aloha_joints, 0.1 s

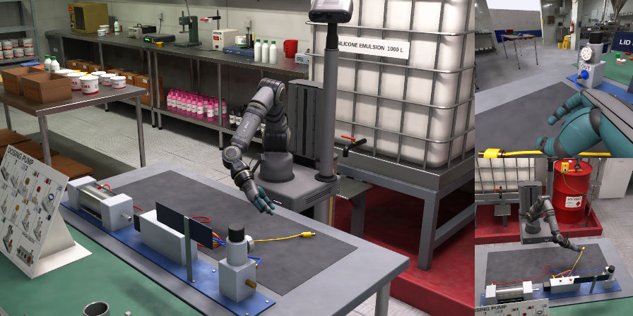R joints -37 26 -19 104 -98 -52 128, 443 320 981, -42 58 -70, 83 56 -4, 12, tips 13 22 104, 13 57 106, 5 37 62. Torso joints 528. Base. Camera 1543 1315 1696, -65 -68 -34, -72 70 -2
[-0.647, 0.452, -0.337, 1.807, -1.715, -0.899, 2.235, 0.15, 0.013, 0.022, 0.104, 0.013, 0.057, 0.106, 0.005, 0.037, 0.062, 0.528, 0.000, 0.000, 0.000]

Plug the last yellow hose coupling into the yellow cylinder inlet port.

[-0.648, 0.564, -0.298, 1.674, -1.788, -1.033, 2.193, 0.16, 0.013, 0.022, 0.104, 0.013, 0.057, 0.106, 0.005, 0.037, 0.061, 0.528, 0.000, 0.000, 0.000]
